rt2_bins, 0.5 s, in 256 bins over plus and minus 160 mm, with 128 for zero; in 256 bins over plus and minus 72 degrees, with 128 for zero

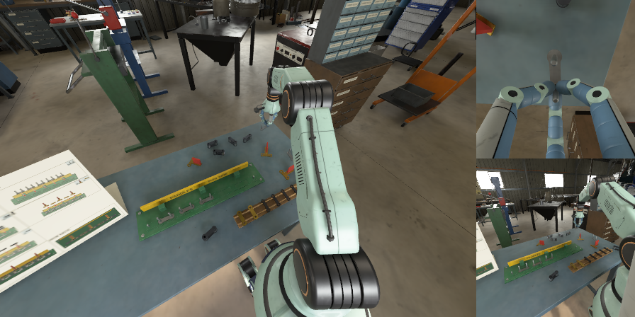R 576 -297 72, 1 0 -100, 88 -47 1, 2, tips 0 -9 146, 9 4 146, -8 4 146. Base. Head -28 52. Camera 41 173 643, 54 -29 -79, -47 -88 0

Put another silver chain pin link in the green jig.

0 73 210 133 131 123 124 255 128 128 128 128 128 128 128 128 128 128 128 128 128 128
